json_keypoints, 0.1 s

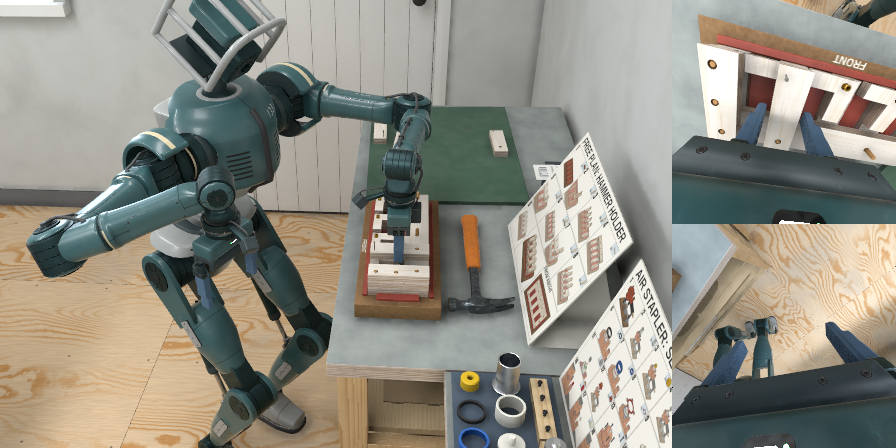R 344 -338 1042, 0 0 -100, 0 -100 0, 110. L 484 34 952, 1 0 -100, -50 87 0, 49. Base. Camera 1142 -1074 1899, -49 66 -56, 81 58 -3
{"right": {"points": [343.7, -338.2, 1162.4, 343.7, -273.2, 1042.4, 343.7, -403.2, 1042.4]}, "left": {"points": [483.2, 33.3, 1071.8, 466.6, 63.3, 951.7, 501.1, 3.7, 951.8]}, "base": [0.0, 0.0, 0.000]}

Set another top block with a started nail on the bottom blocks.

{"right": {"points": [343.7, -338.4, 1162.1, 343.7, -273.4, 1042.1, 343.7, -403.4, 1042.1]}, "left": {"points": [483.3, 33.2, 1077.8, 466.6, 63.3, 957.8, 501.1, 3.7, 957.8]}, "base": [0.0, 0.1, 0.000]}
